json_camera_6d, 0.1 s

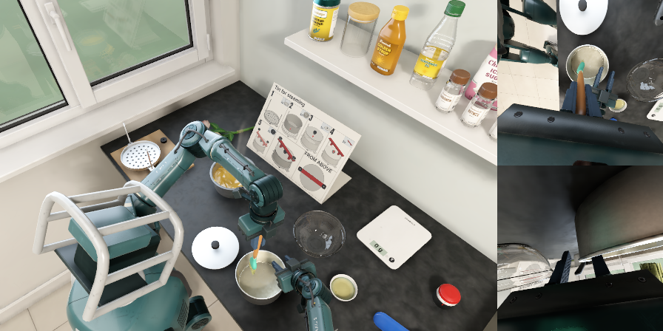R 104 307 1114, -36 -14 92, -90 31 -30, 36. L 25 207 946, -7 72 69, 84 -33 42, 13. Base. Camera 1091, 1 -67 -75
{"right": {"position": [0.104, 0.307, 1.114], "rotation": [0.246, 0.941, 0.234, -0.902, 0.310, -0.301], "gripper": 0.036}, "left": {"position": [0.025, 0.207, 0.946], "rotation": [-0.531, -0.615, 0.584, 0.845, -0.327, 0.424], "gripper": 0.013}, "base": [0.000, 0.000, 0.000]}

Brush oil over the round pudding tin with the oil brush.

{"right": {"position": [0.104, 0.307, 1.113], "rotation": [0.246, 0.941, 0.234, -0.902, 0.310, -0.301], "gripper": 0.001}, "left": {"position": [0.025, 0.207, 0.946], "rotation": [-0.531, -0.615, 0.583, 0.845, -0.327, 0.424], "gripper": 0.000}, "base": [0.000, 0.000, 0.000]}
